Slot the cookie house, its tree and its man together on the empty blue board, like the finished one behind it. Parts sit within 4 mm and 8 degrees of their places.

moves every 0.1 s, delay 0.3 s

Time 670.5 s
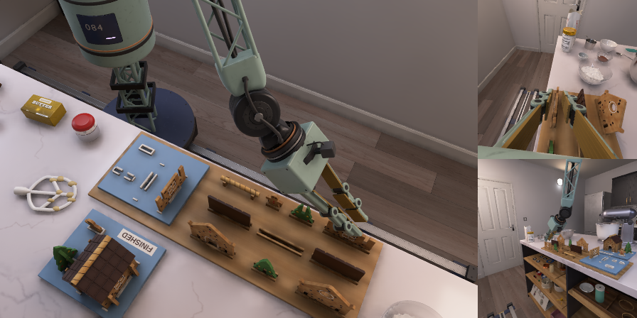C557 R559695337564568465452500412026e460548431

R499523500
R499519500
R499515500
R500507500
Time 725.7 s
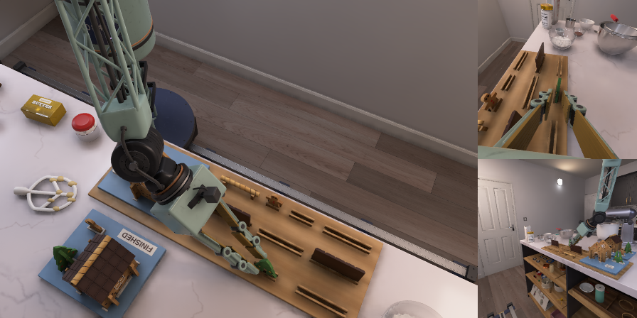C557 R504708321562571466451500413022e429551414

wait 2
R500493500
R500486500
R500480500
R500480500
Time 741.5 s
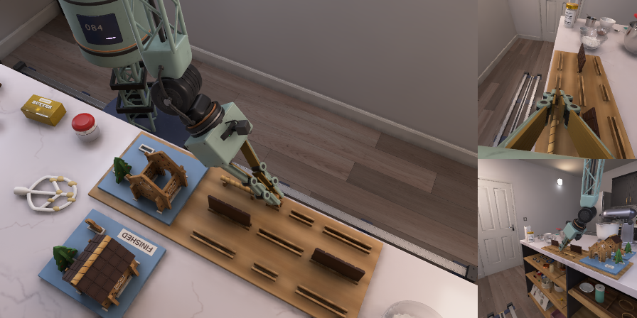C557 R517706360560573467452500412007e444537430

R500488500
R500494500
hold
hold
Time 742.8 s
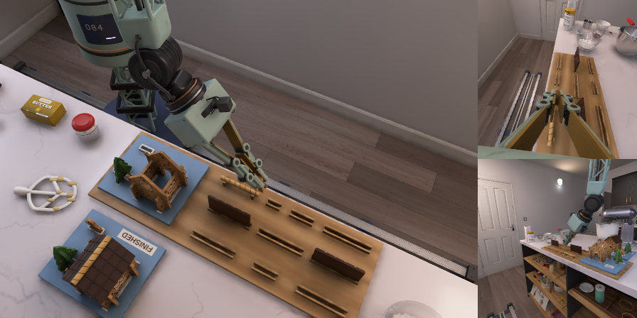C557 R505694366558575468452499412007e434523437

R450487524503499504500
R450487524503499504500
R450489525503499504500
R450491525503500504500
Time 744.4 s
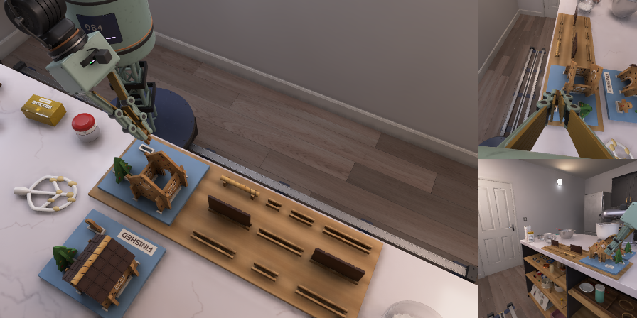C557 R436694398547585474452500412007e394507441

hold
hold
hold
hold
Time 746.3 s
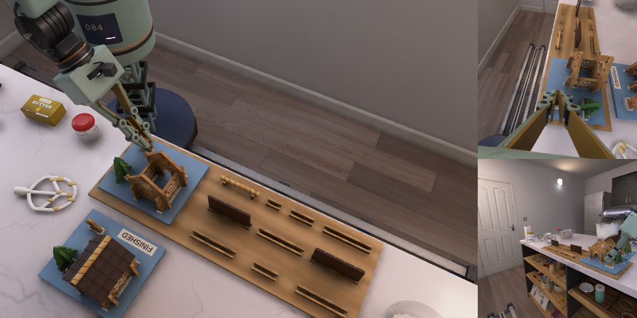C557 R436702398546585475452500412007e396513434

R496504502496499492500
R496504501496499492500
R497503501497500494500
hold
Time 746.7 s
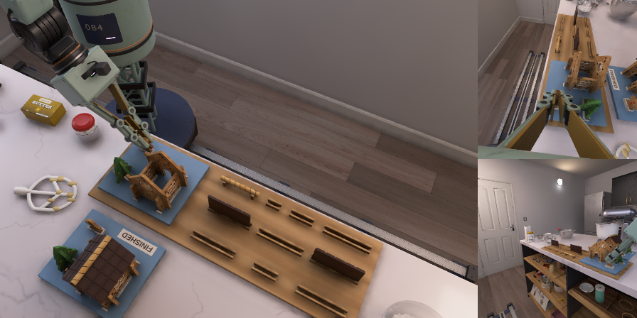C557 R435703399553579470452499412007e390518429

R500501501500500499500
hold
hold
hold
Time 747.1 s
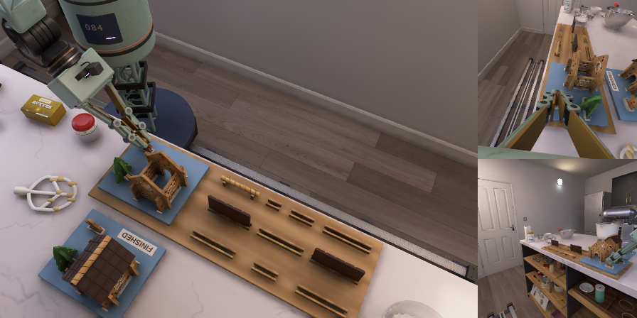C557 R434704400559574467452499412007e384524423

R500501500500500500519
hold
hold
hold
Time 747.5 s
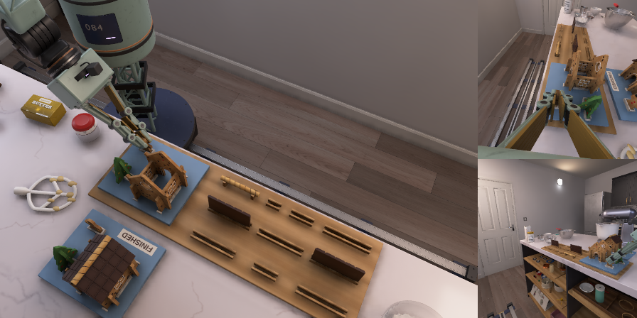C557 R434704400560573467452500412007e384524423

R500499500
R500493500
R500485500
R500477501
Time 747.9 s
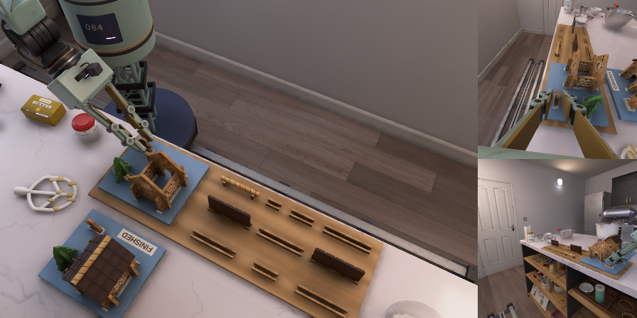C557 R434705400560573467452500412026e384525423

R500474500
R501470499501500500500
R503466498502501500500
R509462493504503502500
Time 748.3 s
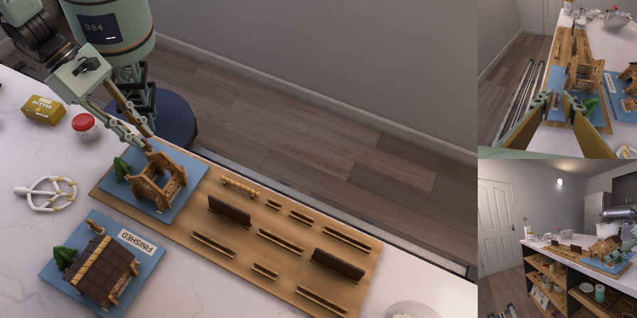C557 R434699400559573467452499412026e384519427

R516462488507506504500
R523468483509509507540
R526477479509512509540
R527486478507515509540
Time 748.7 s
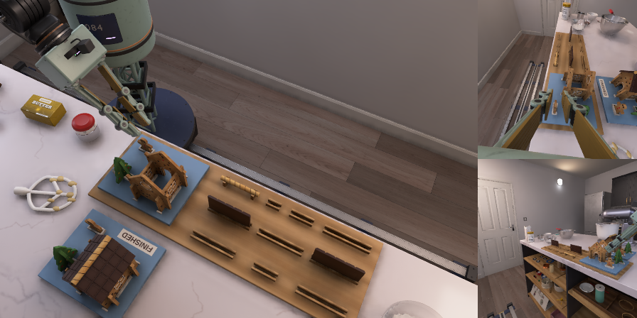C557 R435685398558575468450502413026e386505442

R527492478506516508540
R526496479504517508540
R525499479503518507540
R525501481502519507540
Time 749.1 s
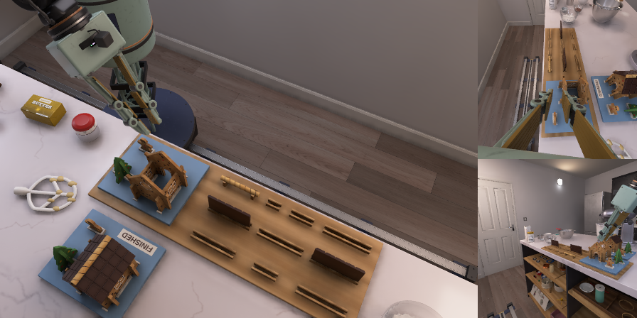C557 R445675390544584470436506423026e399494458

R525501480501519506540
R525502480499519506540
R523502480499519505540
R523502479498519504540
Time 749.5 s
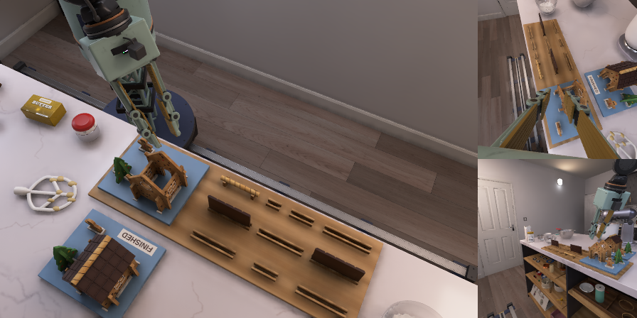C557 R455675382527590466419503442046e413494462

R523501479496519504540
R523503480495519503527
R523505480494519503500
R521506482493518502500
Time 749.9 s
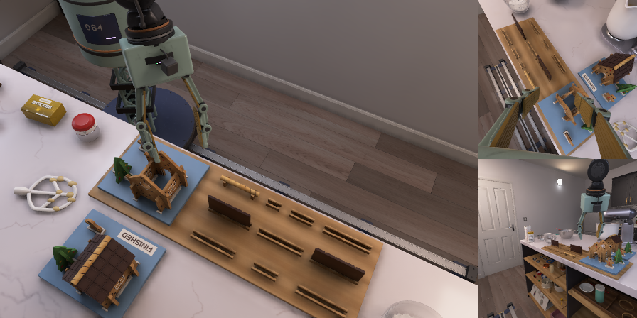C557 R465677375511592461406496465104e427499461

R521507483492518502500
R520508483491518501500
R520509483490517501500
R519510484490517501500
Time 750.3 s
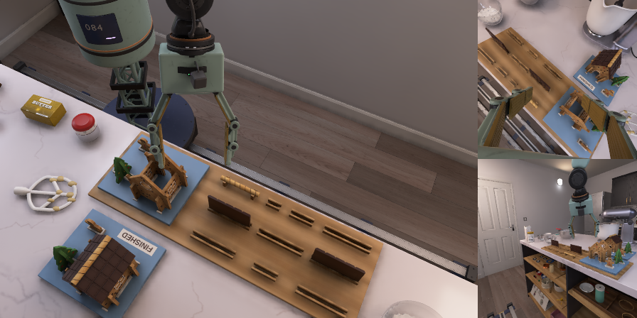C557 R474679367495589455401491492130e441506460

R519511485489517500500
R518514485489516499500
R517515486488515499500
R515517487489513499500
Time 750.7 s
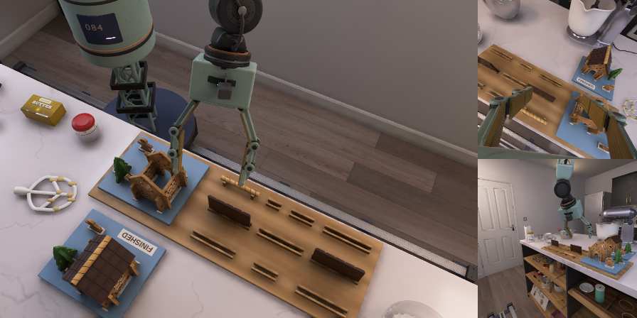C557 R483682360481583448402490519130e455516458

R513521489490510499500
R508522493492507499500
R504519497
R501513499
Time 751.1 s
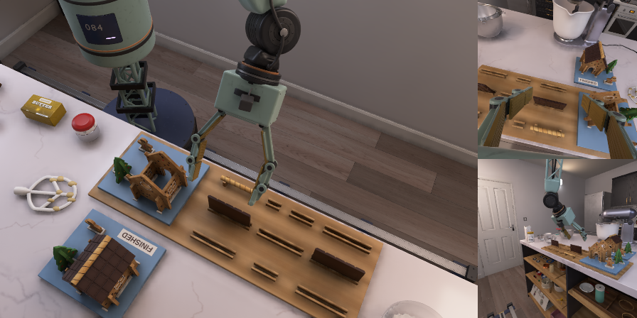C557 R490687354470576442409496542130e468528455

hold
hold
hold
hold
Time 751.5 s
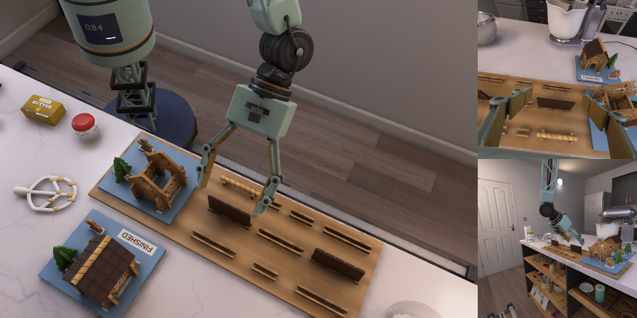C557 R492695352466572439412500548130e474537452

hold
hold
hold
hold
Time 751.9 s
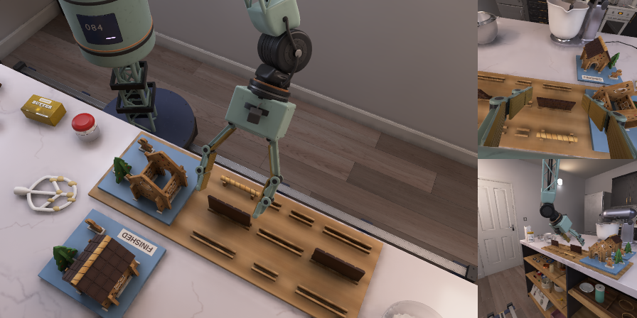C557 R492695352467572439412500548130e474537452

hold
R500509500
R500518500
R500525499
R500525500
R500521500499501500500
R500516500
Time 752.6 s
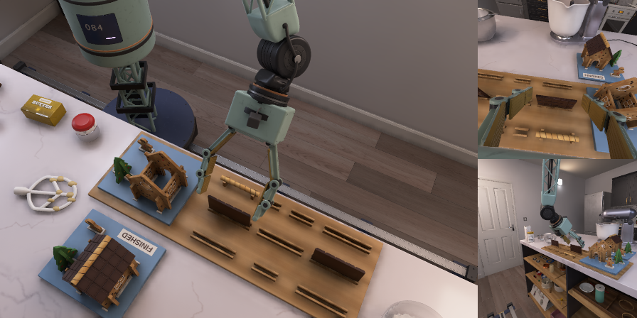C557 R492700352467572439412500548130e475539451

R500508500
hold
hold
R500500500500499500478
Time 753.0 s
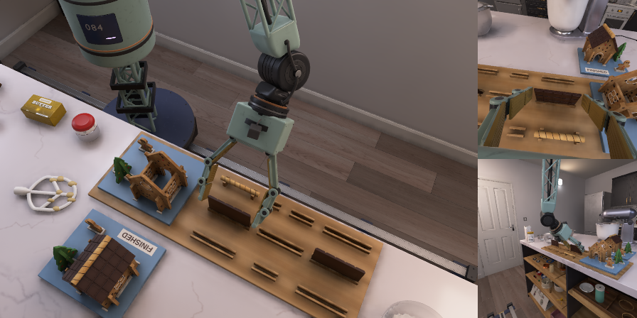C557 R492708352466571439413500549130e478546448

hold
R500500500500500500500
hold
hold
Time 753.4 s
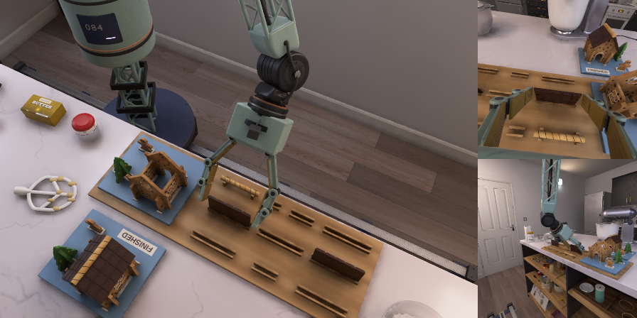C557 R492708352466571438412500548128e478546448

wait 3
R500493500
R500486500
R500480500
R500480500
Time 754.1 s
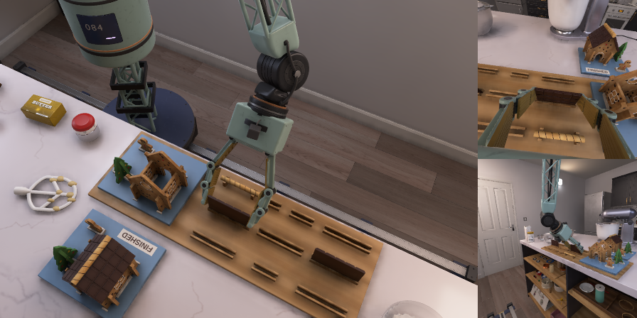C557 R492708352466571438412500548110e478546448

R500484500
R500487500
R500494500
hold
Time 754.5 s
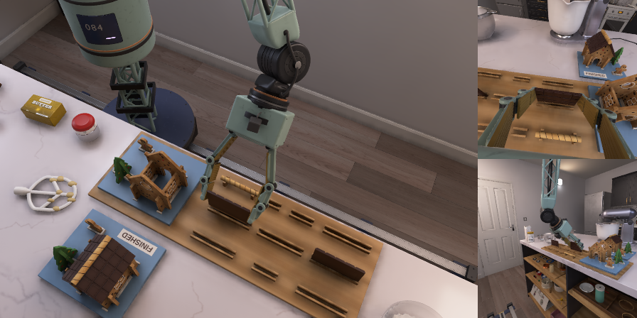C557 R492701352466571438412500548110e476541450

hold
hold
R498490501501499500500
R495480502502496501500
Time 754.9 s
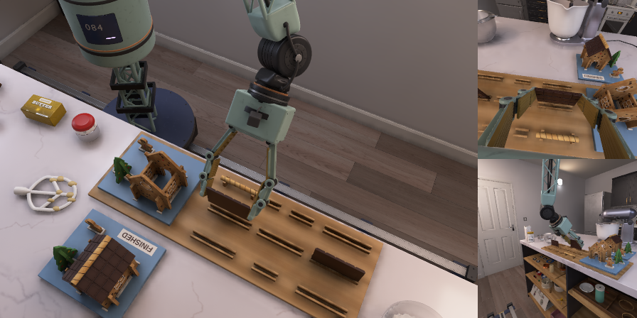C557 R492698352466571439412500548110e475539451

R488472505505491501500
R482472508508487502500
R477475509510485502500
R477479510510484503500
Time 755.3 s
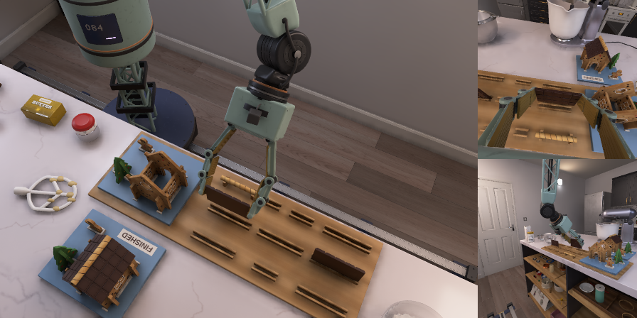C557 R491694353467572438411499546110e473536452

R477483510510484503500
R477486510511484503500
R476487510511484503500
R476489509511484503500
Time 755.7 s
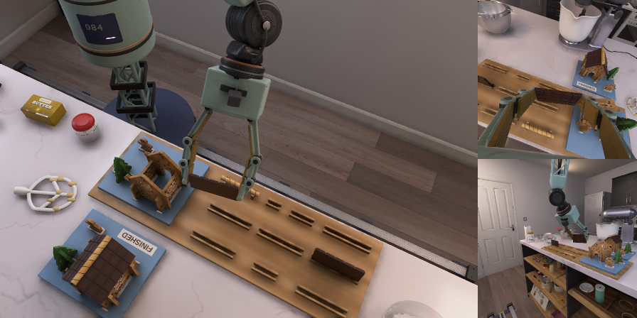C557 R483684356478578441404492526110e459520456

R478490510510485502500
R478490509510485502500
R479492508509486502500
R482493507508488502500
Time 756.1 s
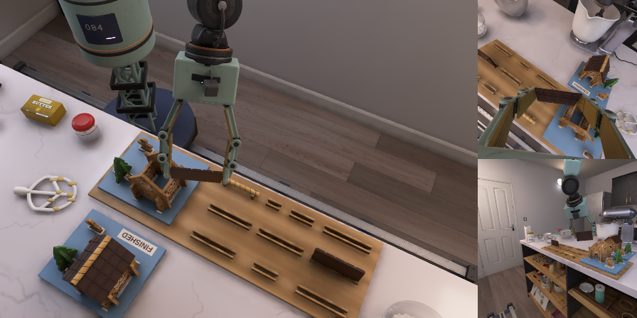C557 R474678360487585448401485500110e445509458

R483495508508489503500
R484494507508489503500
R483494507507489502500
R484495507507489502500
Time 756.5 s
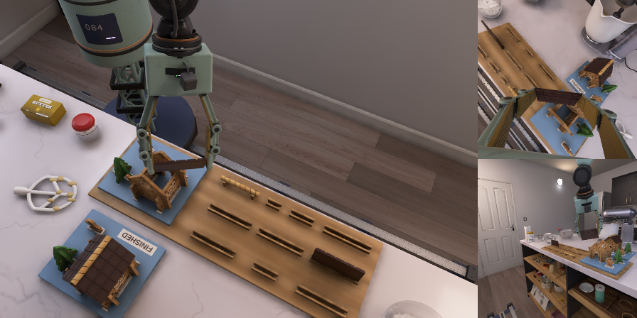C557 R465675364495590457404484478110e434503459

R484495507507488502500
R484494507508488502500
R483495507508488502500
R482495508508487503500
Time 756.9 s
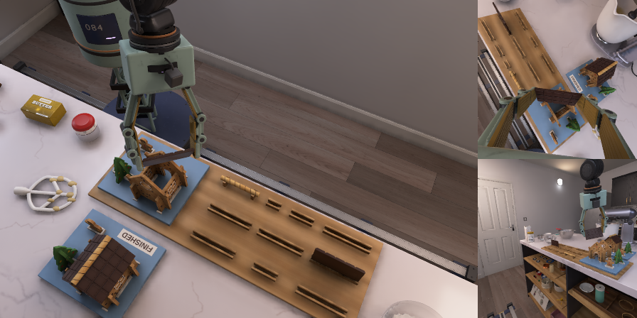C557 R458672367498594465409484461110e427499460

R481497508509485503500
R480497508510484503500
R480499508510483503500
R481503508510483503500
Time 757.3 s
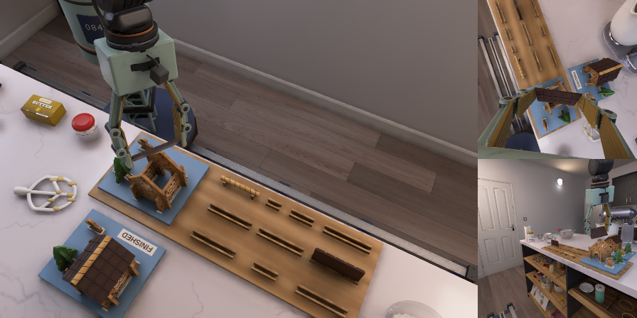C557 R451670370501597475418486444110e420497460

R483508507510484503500
R487516503509485503500
R493522502508487503500
R499527499506491502500
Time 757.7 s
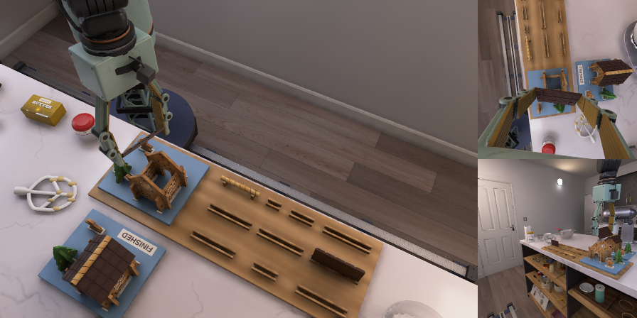C557 R443670374501599488435492425110e414498457

R504529497503495502500
R505524496501498501500
R505516497
R502507499
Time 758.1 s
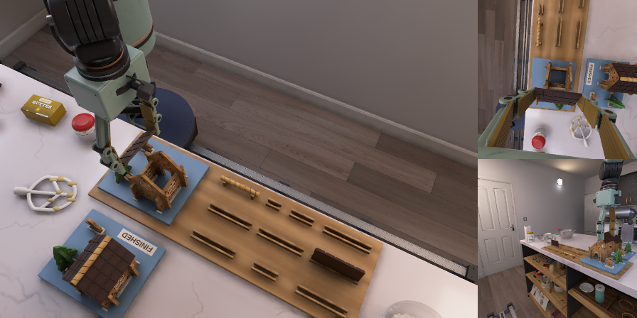C557 R440678375499600500450500413110e415505448

hold
hold
hold
hold
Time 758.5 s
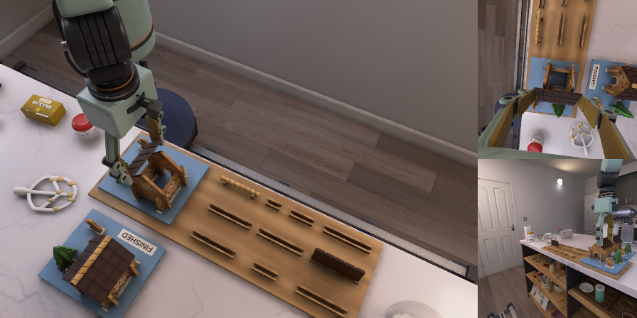C557 R441686373498600501452500412110e418510443

hold
hold
hold
hold
R500500500500499500500
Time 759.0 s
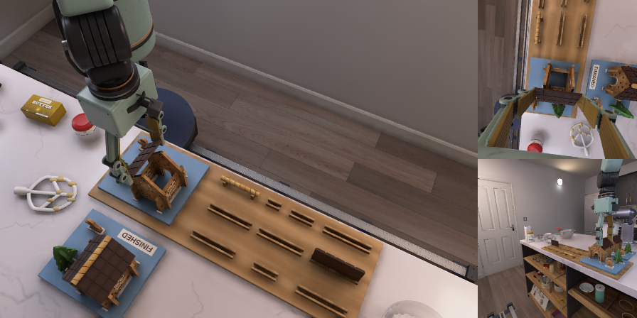C557 R442686373499600501452500413110e418510443

R501501500
R501502499
R502503499
R502504499
R502504499
R501504499
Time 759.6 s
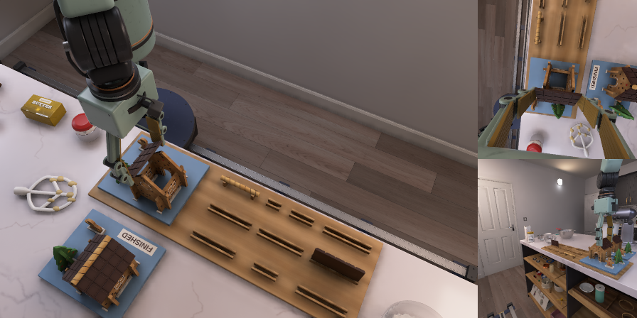C557 R442686373498600501452500412110e418510443

R501504499
R501504500
hold
hold
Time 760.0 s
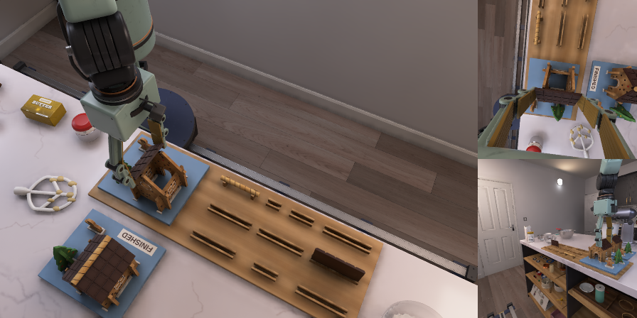C557 R443688373498600501452500412110e419511442

hold
hold
R500500500500500500519
hold
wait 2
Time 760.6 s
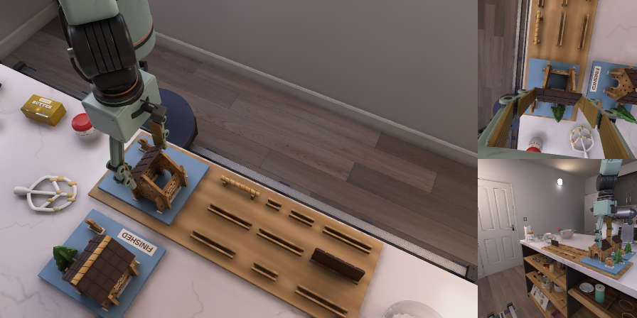C557 R443689373499600501452500412110e419512441

hold
hold
R500498500
R500490500
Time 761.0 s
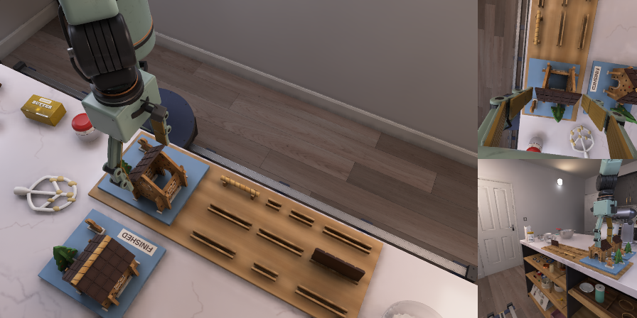C557 R443689373499600501452500412130e419512441

R501482500
R501475500
R505474497499502500500
R517479491497507499500
R531487485494512498500
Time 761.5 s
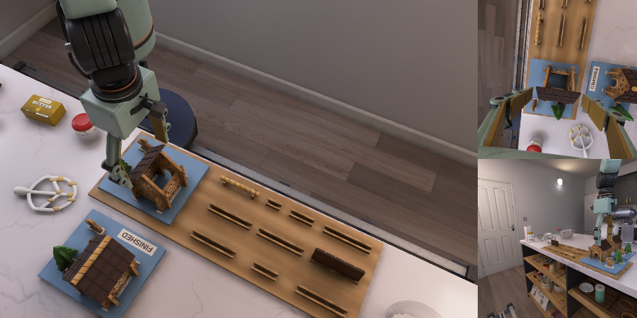C557 R443685373499600501452500412130e418510443

R539495481491515498500
R542499480490516498500
R544501479489516497500
R544503479489516496500
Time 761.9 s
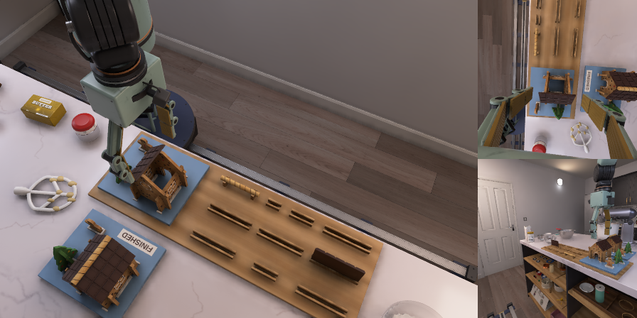C557 R450676369500600496444497417130e420506448

R543504480489516496500
R543504479489516496500
R543505479489516497500
R542505480489516497500
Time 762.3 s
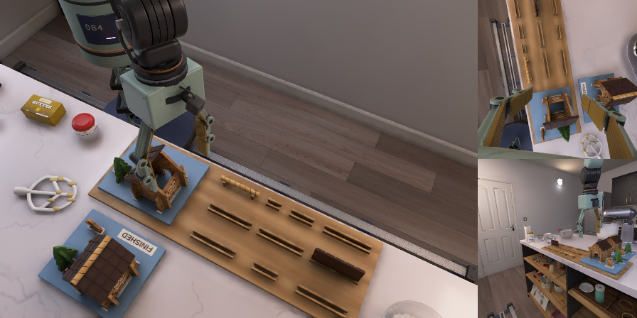C557 R467676361500598483426488433130e430509449

R542506480488516496500
R541506480488515496500
R542506481489515497500
R543506479489516497500
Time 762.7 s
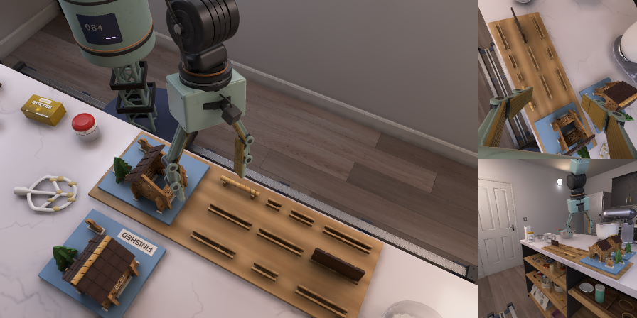C557 R485678353498595470412484455130e442515449

R543507478488516497500
R543508478487516497500
R543508479487516497500
R543508479488516497500
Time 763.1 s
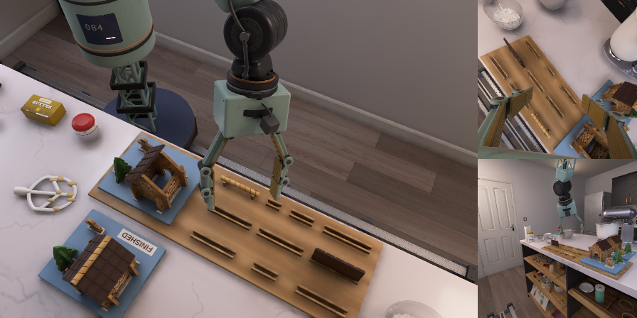C557 R502680344493591458404483478130e455524449

R543508478488516497500
R543509478487516497500
R542510479487515497500
R539510481488514497500
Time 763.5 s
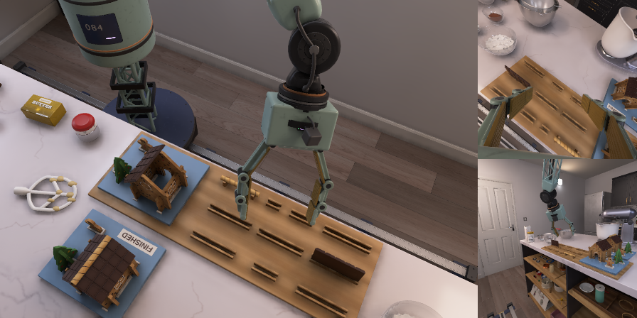C557 R519683336485584448401485505130e471538448

R536510482489513498500
R533511482489512498500
R530513484489511498500
R526514486490509498500
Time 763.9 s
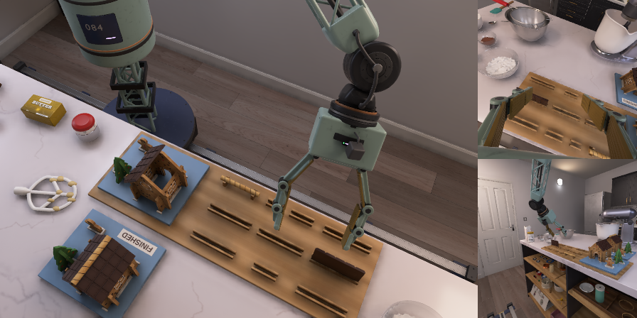C557 R537687328475577442405491529130e486559446

R518515491493506499500
R508515495
R502509498
hold
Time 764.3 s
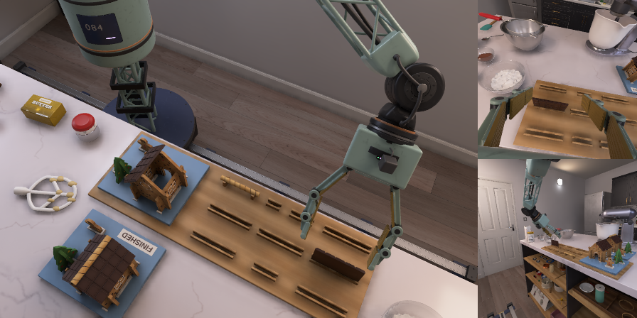C557 R549691322466572439411498546130e497583445

R500501500
hold
hold
hold
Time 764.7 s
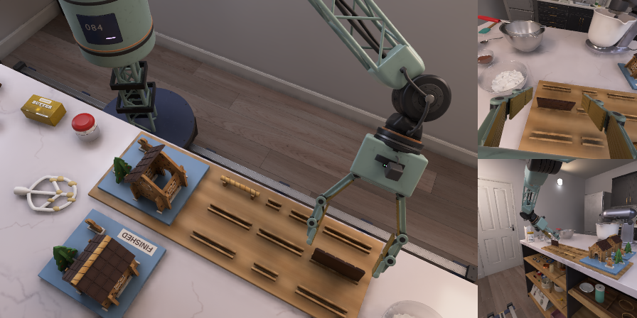C557 R552695320465570437412499548130e499590445

hold
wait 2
R500508499
R500517499499500500500
R500526499
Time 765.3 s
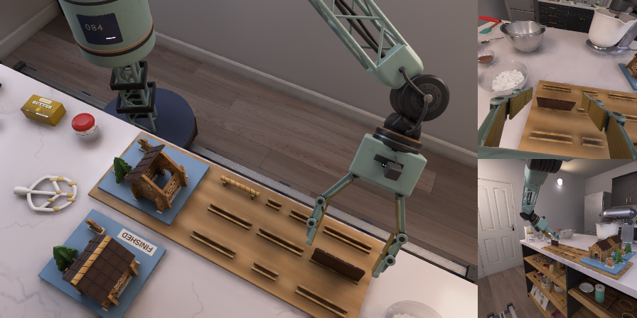C557 R552695320465570437412499548130e499589445

R500526499499500500500
R500521499
R500515499
R500508500
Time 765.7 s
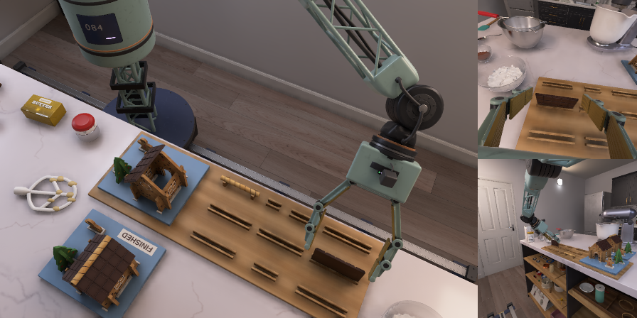C557 R552703320465569437412500548130e500594444

hold
hold
R500500500500500500479
R500500500
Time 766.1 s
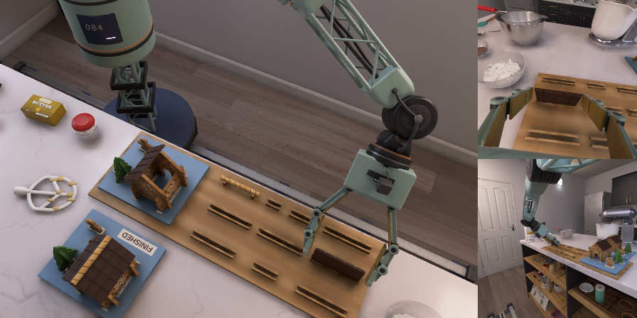C557 R552708320465569436412500548130e501599443

hold
hold
hold
hold
